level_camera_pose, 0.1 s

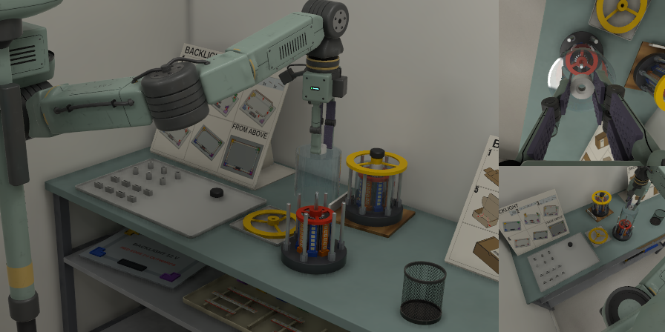R 149 565 1544, 1 100 0, 38 0 92, 29. Camera 827, 1 37 93, 100 -2 0
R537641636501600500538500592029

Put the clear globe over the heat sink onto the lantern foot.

R537648636501600500538500592021
